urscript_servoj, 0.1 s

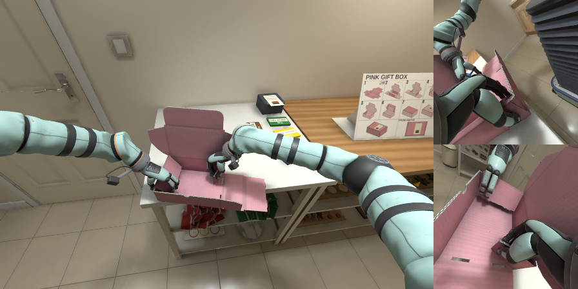R joints 64 43 -62 88 97 -67 24, 505 -69 901, -23 1 -97, 62 77 -13, 0, tips 14 35 102, 17 44 103, 2 44 102. L joints 103 44 -127 85 -19 44 72, 472 111 900, -7 0 -100, 13 99 -1, 41, tips 13 -13 104, 18 -63 105, 3 -69 105. Torso joints 279. Base. Head -8 38. Camera 123 -11 1413, 73 -11 -68, -14 -99 1
servoj([1.1190, 0.7508, -1.0857, 1.5416, 1.7017, -1.1660, 0.4216]) # right
rq_move(255) # right
set_thumb([0.014, 0.035, 0.102]) # right
set_index([0.017, 0.044, 0.103]) # right
set_middle([0.002, 0.044, 0.102]) # right
servoj([1.7897, 0.7764, -2.2116, 1.4773, -0.3263, 0.7749, 1.2574]) # left
rq_move(126) # left
set_thumb([0.013, -0.013, 0.104]) # left
set_index([0.018, -0.063, 0.105]) # left
set_middle([0.003, -0.069, 0.105]) # left
set_torso([0.279])
set_base([0.000, 0.000, 0.0000])
set_head([-0.1404, 0.6572])

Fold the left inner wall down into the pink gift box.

servoj([1.1089, 0.7390, -1.0920, 1.5205, 1.6998, -1.1626, 0.4040]) # right
set_thumb([0.019, 0.065, 0.083]) # right
set_index([0.016, 0.025, 0.092]) # right
set_middle([0.004, 0.037, 0.099]) # right
servoj([1.7736, 0.7466, -2.2158, 1.4392, -0.3463, 0.7978, 1.2360]) # left
rq_move(194) # left
set_thumb([0.014, -0.031, 0.101]) # left
set_index([0.018, -0.057, 0.104]) # left
set_middle([0.003, -0.065, 0.104]) # left
set_base([0.000, 0.000, -0.0002])
